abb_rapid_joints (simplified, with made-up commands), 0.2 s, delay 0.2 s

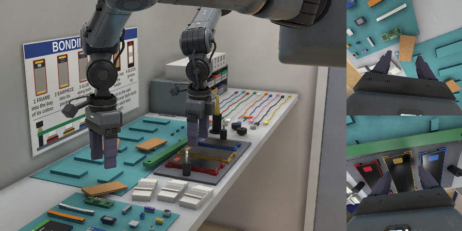R joints 89 9 -114 110 -68 -9 10, 339 -13 49, 0 0 -100, -1 -100 0, 74. L joints 103 52 -126 106 -66 0 20, 447 333 85, -1 4 -100, 85 -52 -3, 66. Torso joints 588. Base. Camera -133 1186 476, 40 -87 -27, -91 -42 0
T_ROB_R: MoveAbsJ [89.5,8.9,-114.1,110.2,-67.5,-8.8,10.3], v10, fine, tool0;
T_ROB_R: g_MoveTo 73.5;
T_ROB_L: MoveAbsJ [103.0,52.4,-125.6,106.0,-65.6,-0.2,19.7], v10, fine, tool0;
T_ROB_L: g_MoveTo 65.6;
Set_torso [588.5];
Set_base [0.0,0.0,0.0];

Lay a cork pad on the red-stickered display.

T_ROB_R: MoveAbsJ [96.1,23.5,-112.0,122.7,-70.8,-5.6,21.1], v300, fine, tool0;
T_ROB_L: MoveAbsJ [96.2,48.1,-124.4,101.8,-63.8,-4.1,24.2], v150, fine, tool0;
T_ROB_L: g_MoveTo 64.5;
Set_base [0.1,-0.2,0.0];
